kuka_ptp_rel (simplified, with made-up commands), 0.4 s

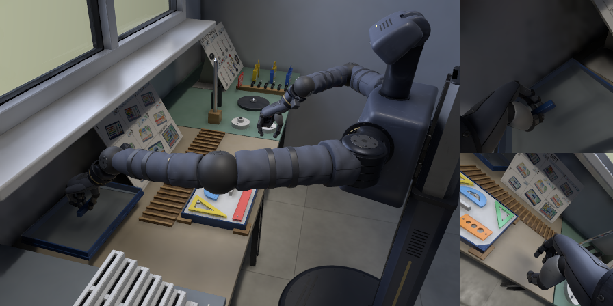R joints 75 56 -78 134 51 -78 63, 451 -150 122, 0 0 -100, 96 27 0, 20, tips 14 23 124, 15 72 126, 7 43 74, -10 40 66, -21 39 60. L joints 92 43 -110 47 86 -37 27, 749 463 84, 9 2 -100, -97 -24 -9, 9, tips 15 -34 124, 25 -57 126, 6 -58 125, -10 -41 59, -21 -39 54. Torso joints 555. Base. Camera -28 1054 816, 40 -75 -52, -87 -49 3

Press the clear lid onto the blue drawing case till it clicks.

R: PTP_REL {A1 -0.06, A2 0.03, A3 -0.03, A4 -0.12, A5 -0.01, A6 0.13, A7 -0.09}
R: GRIP(19.8)
L: PTP_REL {A1 9.14, A2 12.50, A3 -5.54, A4 27.25, A5 -16.39, A6 -4.54, A7 20.33}
L: GRIP(0.0)
